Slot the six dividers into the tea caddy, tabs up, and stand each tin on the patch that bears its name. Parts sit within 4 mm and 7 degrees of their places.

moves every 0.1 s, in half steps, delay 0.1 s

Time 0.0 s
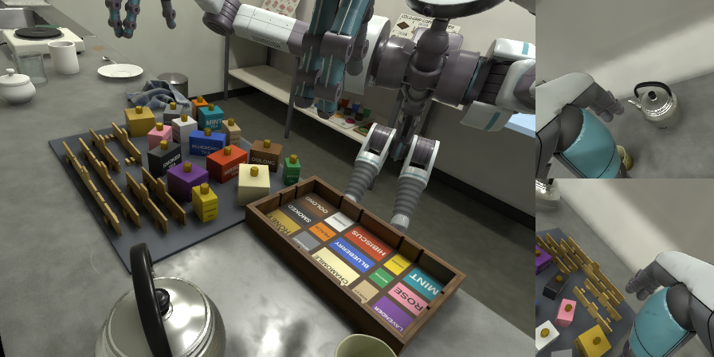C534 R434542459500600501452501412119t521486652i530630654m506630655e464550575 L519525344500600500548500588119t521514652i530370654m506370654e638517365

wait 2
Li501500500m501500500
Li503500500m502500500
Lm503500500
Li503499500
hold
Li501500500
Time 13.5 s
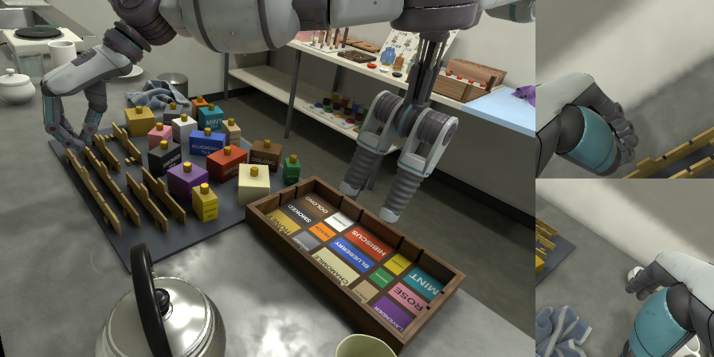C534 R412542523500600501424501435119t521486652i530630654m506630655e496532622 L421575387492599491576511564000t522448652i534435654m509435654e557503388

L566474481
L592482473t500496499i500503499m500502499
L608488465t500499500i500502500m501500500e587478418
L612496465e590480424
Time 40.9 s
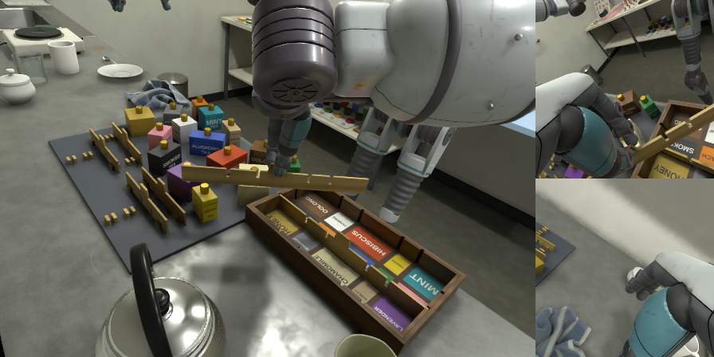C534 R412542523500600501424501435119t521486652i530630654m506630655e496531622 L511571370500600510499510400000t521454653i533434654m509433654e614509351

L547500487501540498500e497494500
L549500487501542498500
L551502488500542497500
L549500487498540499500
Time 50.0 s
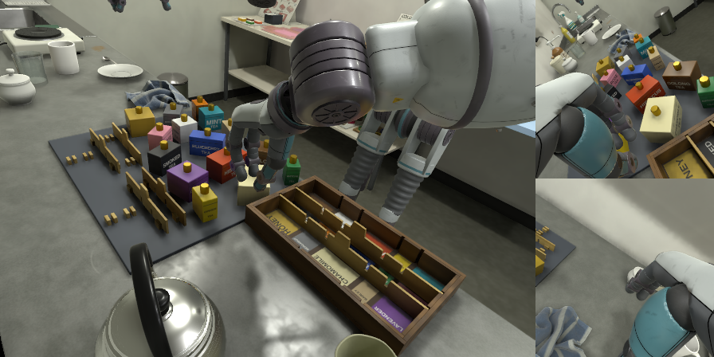C534 R412542523500600501424501435119t521486652i530630654m506630655e496532622 L499577369494600506564508423014t521459653i534425655m509425655e623498348

L460502511499460502500e493476500
L460500508499460502500e489466502
L460502511499460502500e479458505
L459498509499460502500e472448507
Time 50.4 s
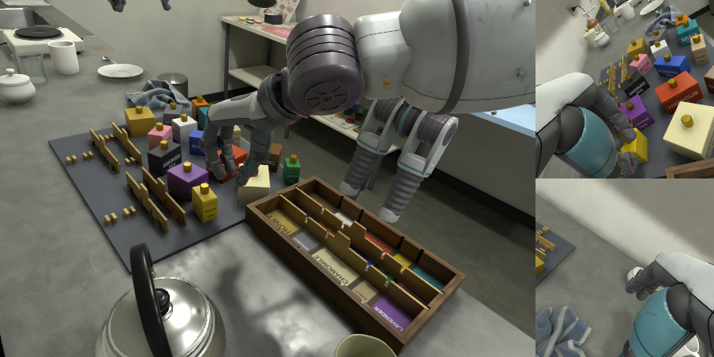C534 R412542523500600501424501435119t521486652i530630654m506630655e496532622 L490577370493600504583508445014t521459653i534425655m509425655e621493348

L460500511499462502500e462436512
L459504509499462502500
L457500511499460502500
L460498511497464500500
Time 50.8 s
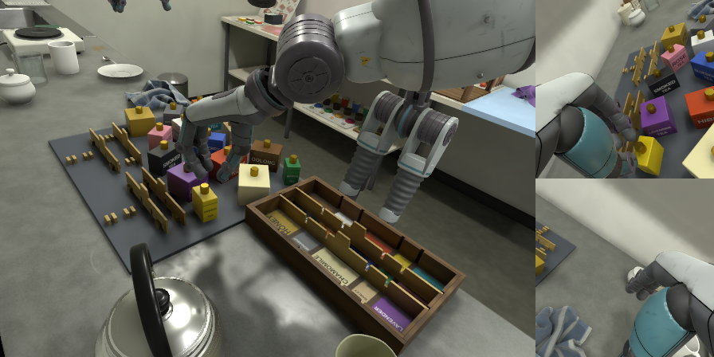C534 R412542523500600501424501435119t521486652i530630654m506630655e496532622 L481578372492600502595508471014t521459653i534425655m509425655e613481351

L467500508497468500500e437428538
L467500508498468499500e458472524
L462502507500466500500e474520508
L459504505499462502500e475540504
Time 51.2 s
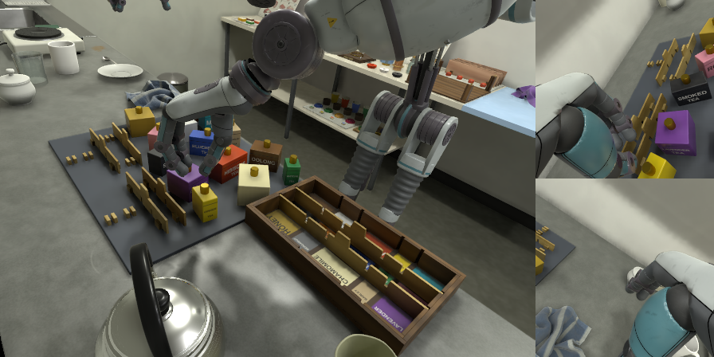C534 R412542523500600501424501435119t521486652i530630654m506630655e496531622 L473577374492600499600508496014t521459653i534425655m509425655e601467357

L454500506499460502500
L451500509497460500500
L450502511497460500500
L449508512497460500500
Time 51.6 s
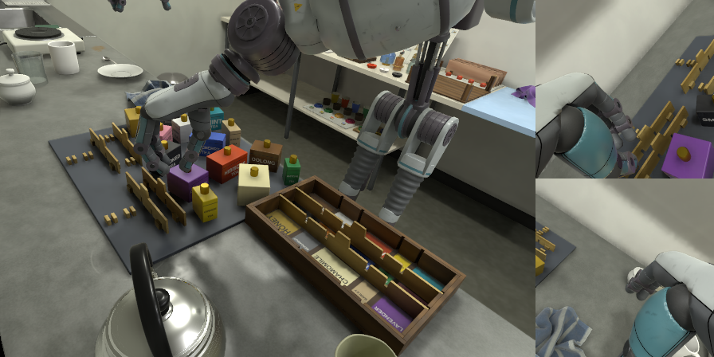C534 R412542522500600501424501435119t521486652i530630654m506630655e496531622 L464578375492600497597508524014t521459653i534425655m509425655e594474359

L451516509497460500500e439526532
L457524508497462500500e440526535
L465532507499466502500e446528533
L476534505500470500500
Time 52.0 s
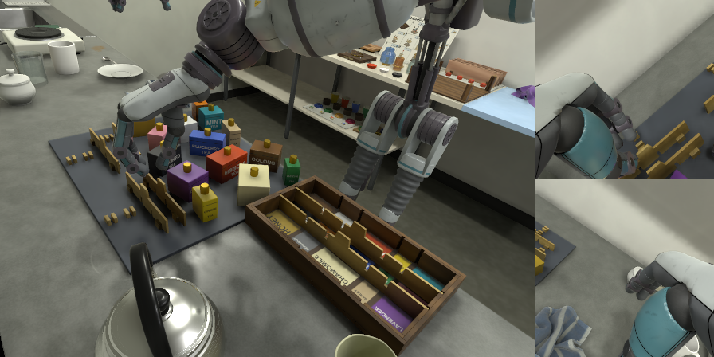C534 R412542523500600501424501435119t521486652i530630654m506630655e496531622 L454580377493600495586508550014t521459653i534425655m509425655e582480365

L488534503498478499500
L496526502497488500500
L500514500
hold
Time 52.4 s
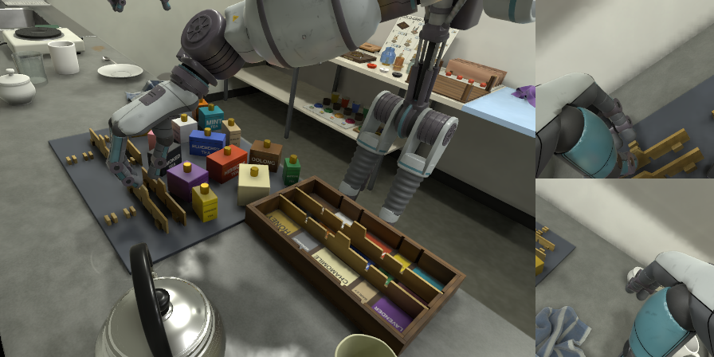C534 R412542523500600501424501436119t521486652i530630654m506630655e496531622 L451587377494600494577508564014t521459653i534425655m509425655e576485369

hold
hold
hold
L498506496500498500500
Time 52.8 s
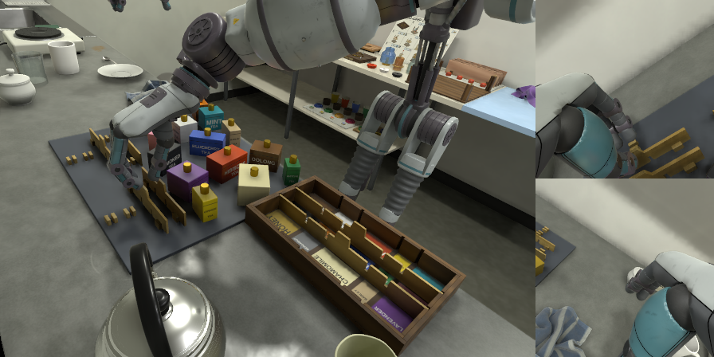C534 R412542523500600501424501435119t521486652i530630654m506630655e496532622 L451587377494600493577509564014t521459653i534425655m509425655e575486369

L497512490
L498518493
L500520497
L500520500
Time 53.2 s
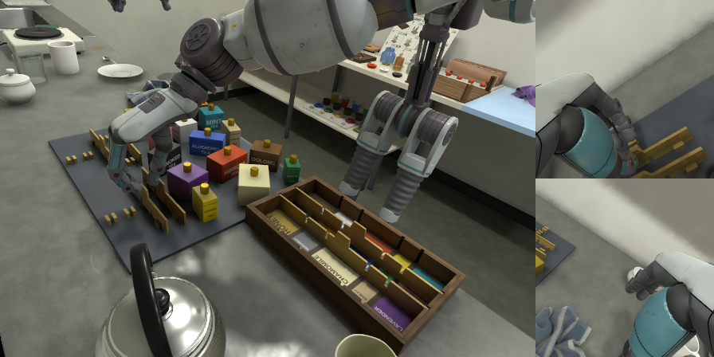C534 R412542523500600501424501435119t521486652i530630654m506630655e496532622 L450590376494600493576509564014t521459653i534425655m509425655e575488370

L500516500
L499508502
hold
hold
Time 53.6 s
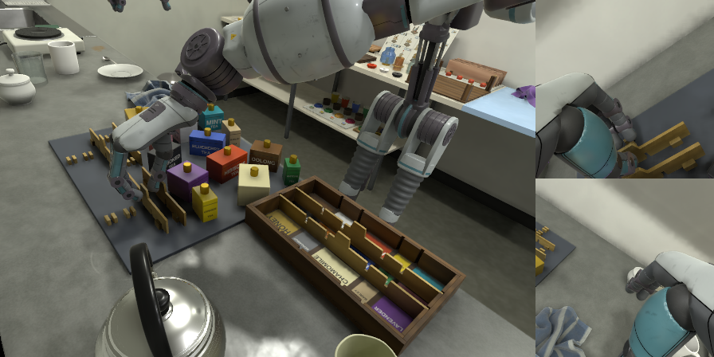C534 R412542523500600501424501435119t521486652i530630654m506630655e496532622 L450593376494600493576509564014t521459653i534425655m509425655e575490370

hold
Lt500497500i500504500m500505500
Lt500495500i500506500m500506500
Li500506500m500506499
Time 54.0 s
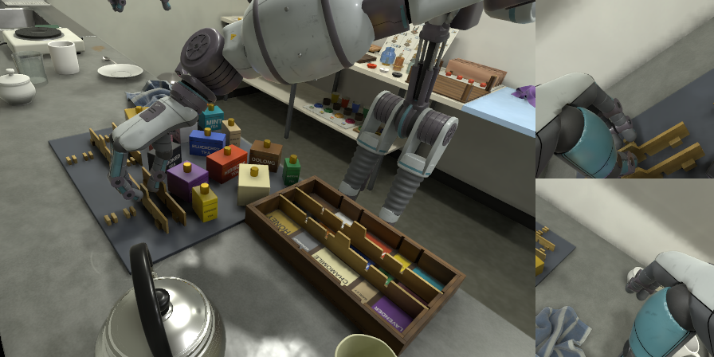C534 R412542523500600501424501435119t521486652i530630654m506630655e496532622 L450593376494600493576509564011t521458653i534427655m509427655e575490370

Lt500496500i500506499m500506499
Lt500496500i500506500m500506500
Lt500498500
Lt500497499i499501499m500500499
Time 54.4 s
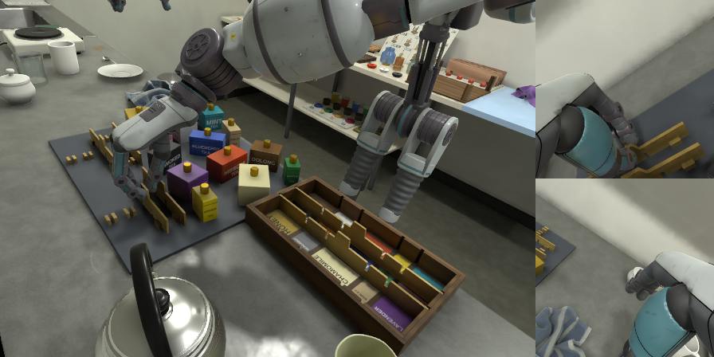C534 R412542523500600501424501435119t521486652i530630654m506630655e496532622 L450593376494600493576509564002t521455654i534433655m509433655e575490370

Lt501493497i499501498m499501498
L500498500t501489496i499502498m499502497
L500490500t501491497
L500468500i499505499m500504498e503474500
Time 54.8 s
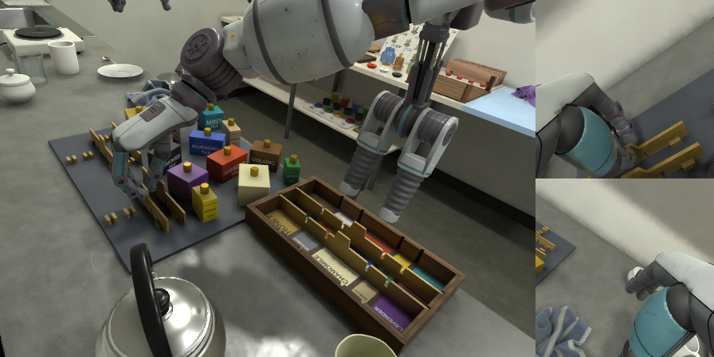C534 R412542523500600501424501435119t521486652i530630654m506630655e496532622 L450592376494600493576509564000t522453653i534433654m509433654e575490370

L503448500e507462498
L503428500e512454494
L508428499e516456492
L520440493501498498500e523460485
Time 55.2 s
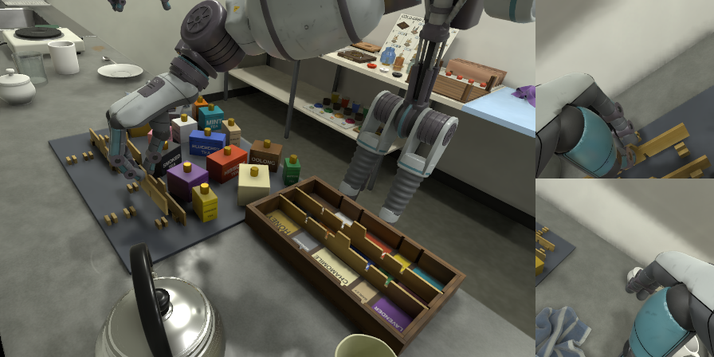C534 R412542523500600501424501435119t521486652i530630654m506630655e496531622 L451581376494600493576509564000t522453653i534433655m509433654e576483369

L535454486501494498500e534464480
L563474479501482498500e542474473
L583480471500468500500e548476471
L591490470500462500500e547482473
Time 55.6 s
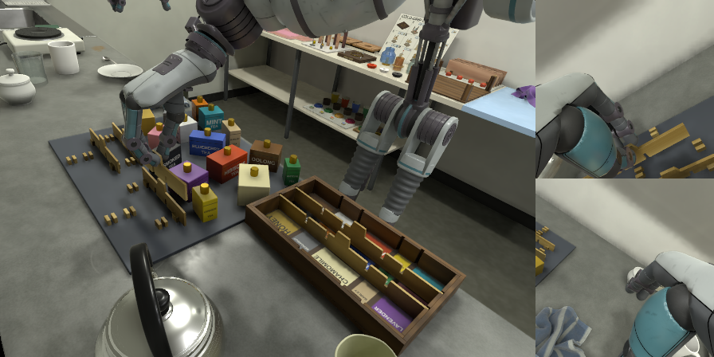C534 R412542523500600501424501435119t521486652i530630654m506630655e496532622 L460572373495600493570509571000t522453653i534433655m509433654e583476365

L590498472500460500500e541488478
L584500472500460497500e535490483
L580502474500460497500e529492487
L576502477500460497500e525494489
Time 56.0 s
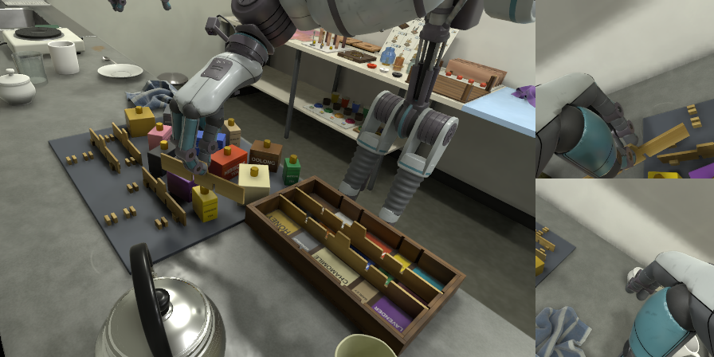C534 R412542523500600501424500435119t521486652i530630654m506630655e496532622 L479571367496600492547509588000t521453653i534433655m509433654e593473360

L575502475500458497500e524498488
L575500475501458498500e523500489
L575502475501458498500e524500488
L572500476498460499500e523500489
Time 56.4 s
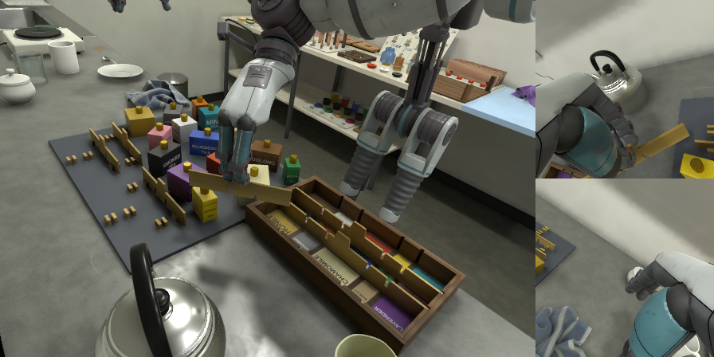C534 R412542523500600501424501435119t521486652i530630654m506630655e496532622 L495571362498600492519509598000t521453653i534433655m509433654e599472357

L574504477500460497500e523504489
L572500476500460497500e525502489
L573500474500458497500e527504490
L576502474500458497500e528506488
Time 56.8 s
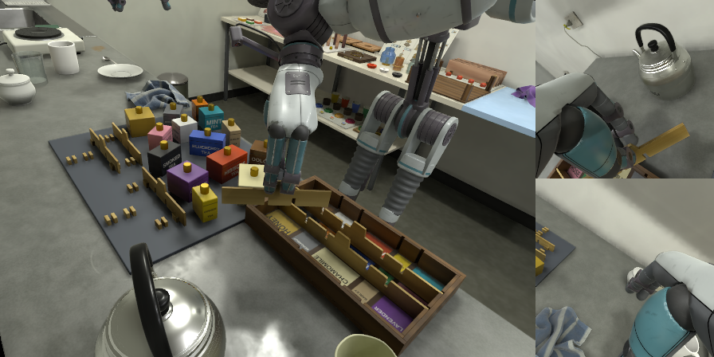C534 R412542523500600501424501435119t521486652i530630654m506630655e496532622 L511571358501600491491509599000t521453653i534433655m509433654e605472354

L576500474498460499500e534504488
L579502473500460497500e538508485
L582502473501458498500e542508486
L584502472501458498500e548508485
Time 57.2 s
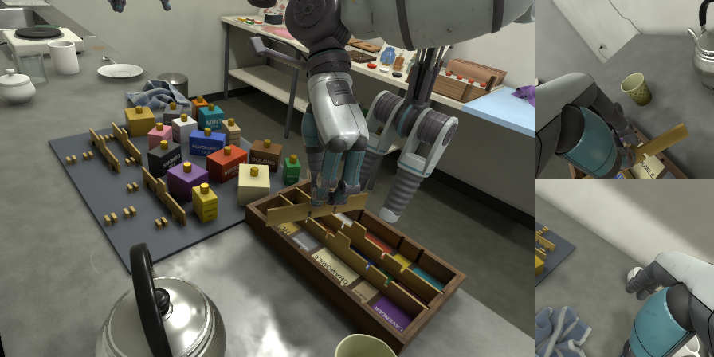C534 R412542523500600501424501435119t521486652i530630654m506630655e496532622 L527571352504600492462509592000t521453653i534433655m509433654e613474352

L587506472500460497500e551510485
L584516472500466497500e551516485
L573528474500472497500e547518487
L550534482501484498500
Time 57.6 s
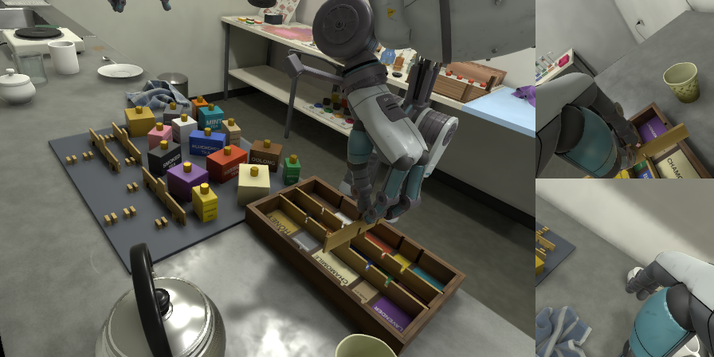C534 R412542523500600501424500435119t521486652i530630654m506630655e496532622 L545573347506600493440509579000t521453653i534433655m509433654e624476348

L527536490
L511536495
L504536498
L500522500
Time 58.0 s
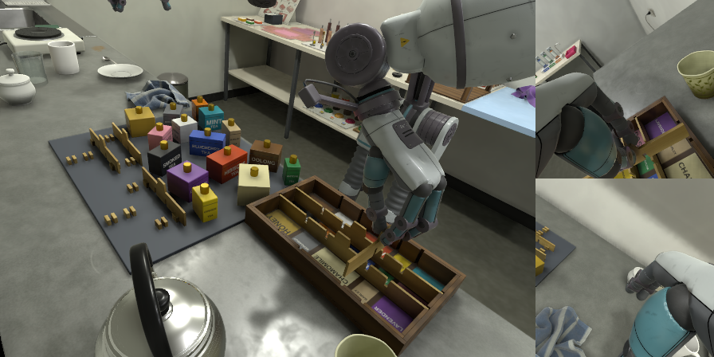C534 R412542523500600501424501435119t521486652i530630654m506630655e496532622 L551581345507600494436509576000t522453653i534433655m509433654e629480347

hold
hold
L502500501
hold
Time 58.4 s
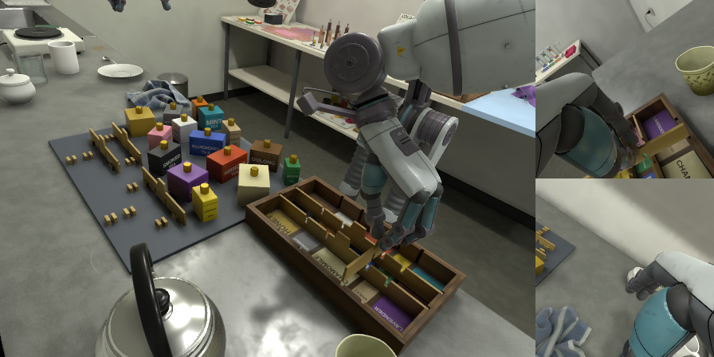C534 R412542523500600501424501435119t521486652i530630654m506630655e496531622 L551583345507600494436509576000t522453653i534433655m509433654e628482347

hold
L499504502497498500500
L500508503495498504500
L500510503
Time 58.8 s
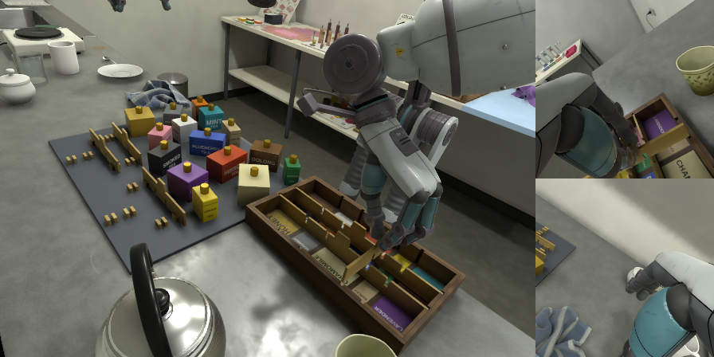C534 R412542523500600501424501435119t521486652i530630654m506630655e496531622 L551583345506599492435510576000t522453653i534433655m509433654e628482347

L502508501
L500508500
L500510500
L500508500
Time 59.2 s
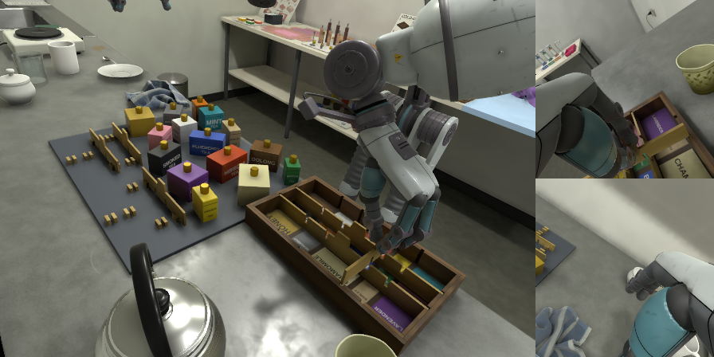C534 R412542523500600501424501435119t521486652i530630654m506630655e496531622 L551585346505599491435510576000t521453653i534433655m509433654e628483347

hold
hold
hold
hold
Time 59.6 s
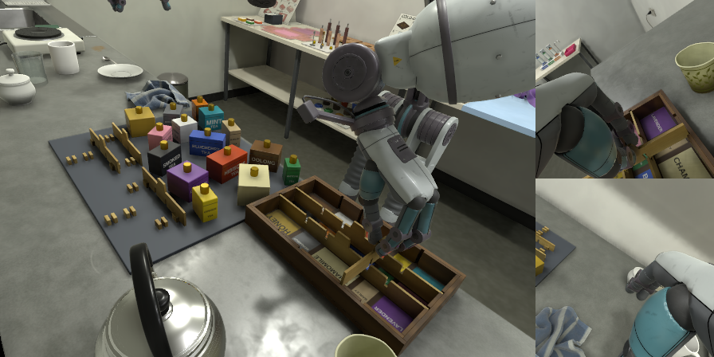C534 R412542523500600501424501435119t521486652i530630654m506630655e496531622 L551586346505599491435510576000t522453653i534433655m509433654e628484347

L500502500e494494501
L500508497
L498510499
L500512500
L500512500
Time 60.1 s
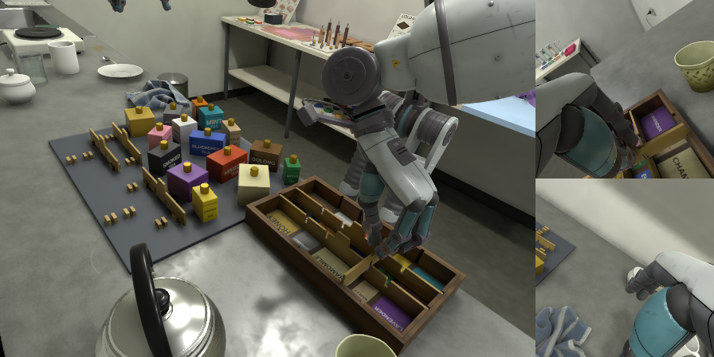C534 R412542523500600501424501435119t521486652i530630654m506630655e496532622 L551587345505599491435510576000t522453653i534433655m509433654e627483347

L500512500
L500510500
L500510500
L500512500i499505498m499503499
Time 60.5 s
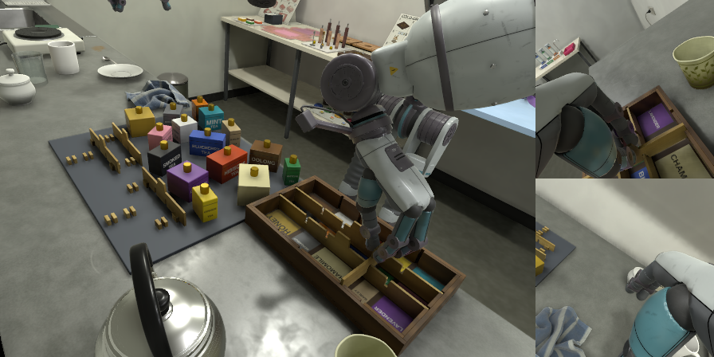C534 R412542523500600501424501435119t521486652i530630654m506630655e496532622 L551590345505599491435510576000t522453653i534433655m509433654e626485347

L500512500
L500510500
L500510500
L500508500
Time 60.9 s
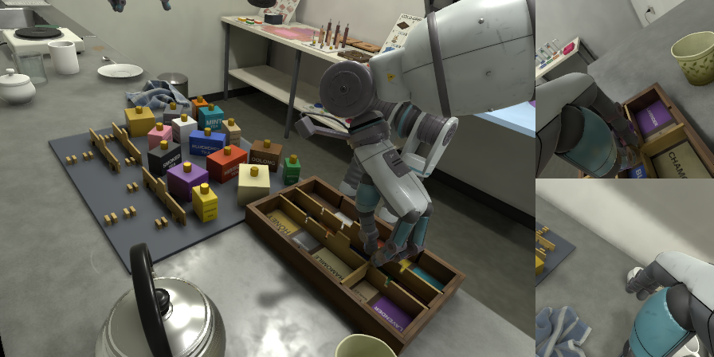C534 R412542523500600501424501435119t521486652i530630654m506630655e496532622 L551592345505599491435510576000t521453653i534433655m509433654e626486347

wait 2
Lt501495499i499504499m500503499
Lt500499500i500501500m500501500
L500500500501498498500t500501500i500499500m500499500
hold
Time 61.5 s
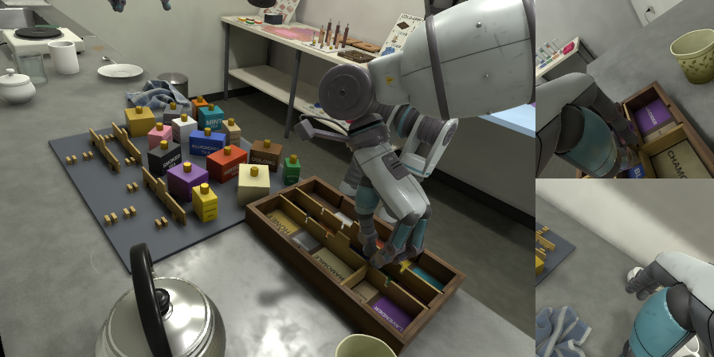C534 R412542523500600501424501435119t521486652i530630654m506630655e496532622 L551593345505599491435510576001t521454653i534433655m509433654e626487347

L500502500500500500500i500499500m500499500
Lt500501500i500499500m500498500
L500496500t500503500i500496500m500496500
L500490500t500505500i500494500m500496500
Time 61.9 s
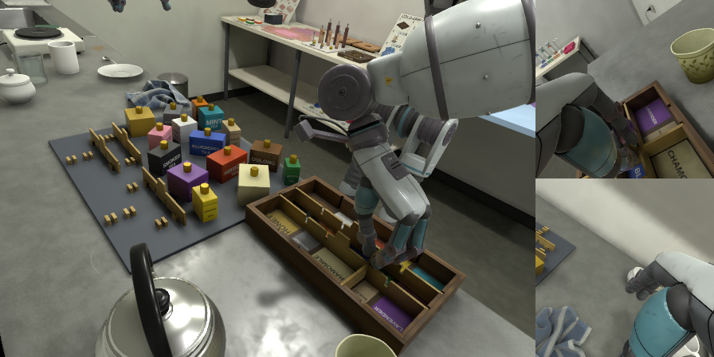C534 R412542523500600501424501435119t521486652i530630654m506630655e496532622 L551593345506599492435510575003t521455653i534432655m509431654e625487347

L500474500t500504500m500496500
L497458500500502500500t500502500i500496500m500497500e507474500
L488444506500508500500e503464502
L475440514500514500500e496464505
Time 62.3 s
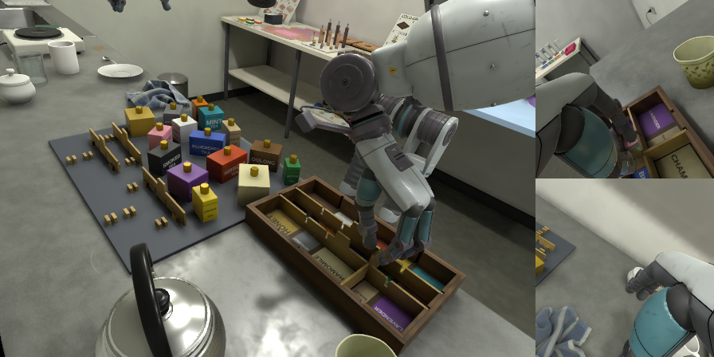C534 R412542523500600501424501435119t521486652i530630654m506630655e496532622 L551588345505599492435510576013t521459653i534426655m509426654e627484347

L456452527500518500500e477472508
L437466536501520498500e455480511
L420484546501522498500e434490516
L408494552500526500500e423496521
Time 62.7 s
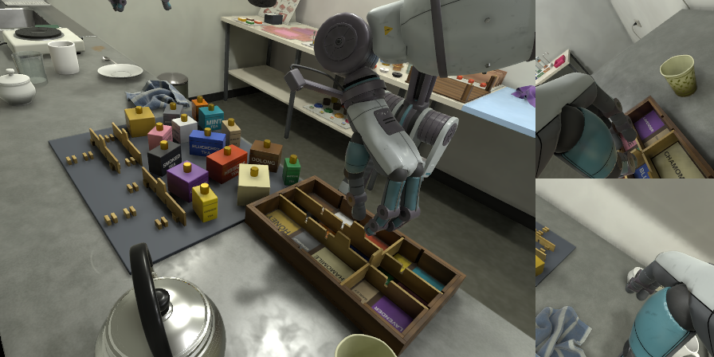C534 R412542523500600501424501435119t521486652i530630654m506630655e496531622 L542578350504600491445510583014t521459653i534425655m509425654e622478349

L402500553500530500500e420496526
L403500555500532500500e423498528
L403498555500532500500e426498530
L404500557502532501500e430500531
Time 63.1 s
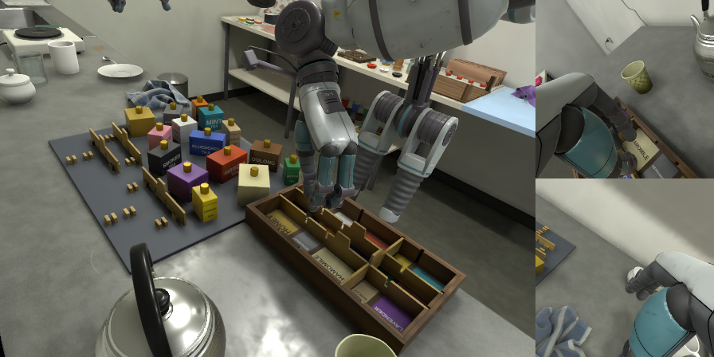C534 R412542523500600501424501435119t521486652i530630654m506630655e496531622 L522577361504599490463510592014t521459653i534425655m509425654e605477354

L404502554502534501500e434500533
L404502554500534503500e436498533
L402500553499534502500e439500537
L404502554500534500500e441504536
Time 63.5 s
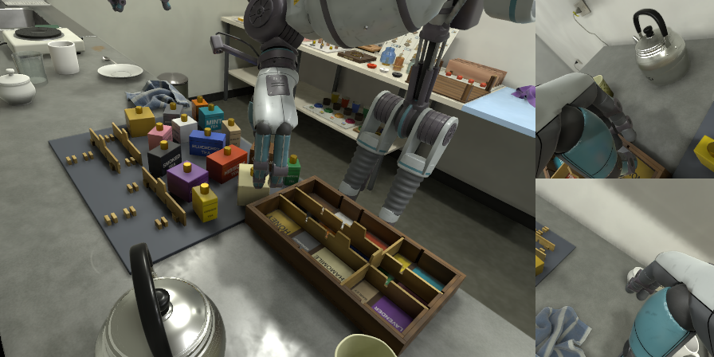C534 R412542523500600501424501436119t521486652i530630654m506630655e496531622 L501577372502600490486510599014t521459653i534425655m509425654e590477361

L401496554500536503500e446500537
L404502554500536503500e446504537
L404500554500536503500e447504538
L402498553502536501500e449506540
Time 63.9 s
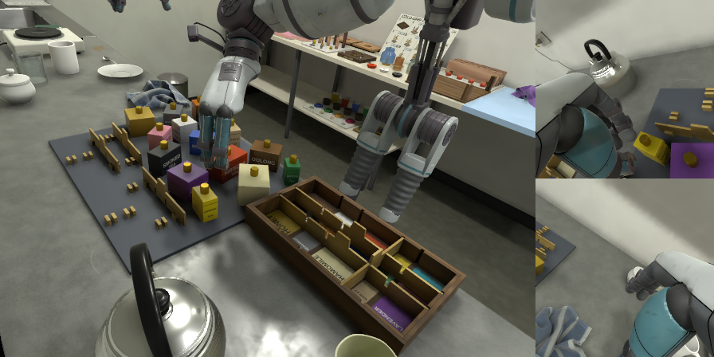C534 R412542523500600501424501435119t521486652i530630654m506630655e496531622 L481577383500600490512510599014t521459653i534425655m509425654e577477369

L402500553502534501500e451508541
L402502553500534503500e451512543
L402500553500534503500e453514545
L402498553500534503500e454514546
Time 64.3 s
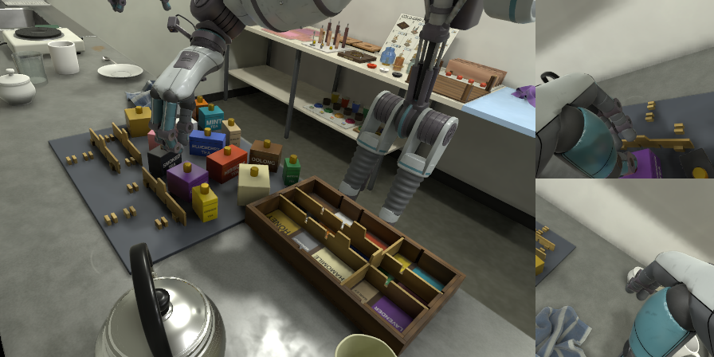C534 R412542523500600501424501436119t521486652i530630654m506630655e496531622 L460577394498600491536509593014t521459653i534425655m509425654e566479378

L404502554500532503500e453518547
L402500553499532502500e453520550
L402500553499532502500e454524556
L402502553500530503500
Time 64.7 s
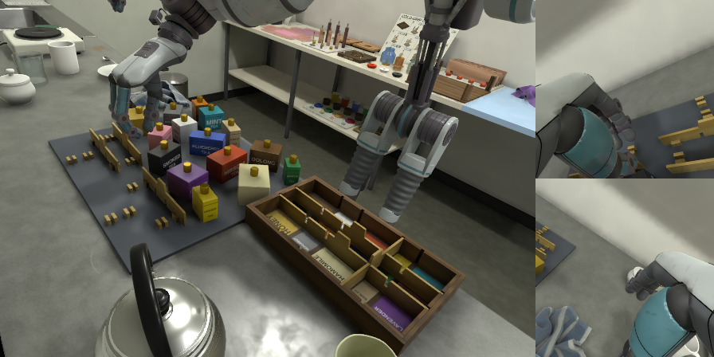C534 R412542523500600501424501435119t521486652i530630654m506630655e496531622 L439577406497600492557509582014t521459653i534425655m509425654e555483389

L410510548500526503500e463560550
L422526542500522503500e473590540
L446536527500518503500e486590527
L467534511500512503500e497570515
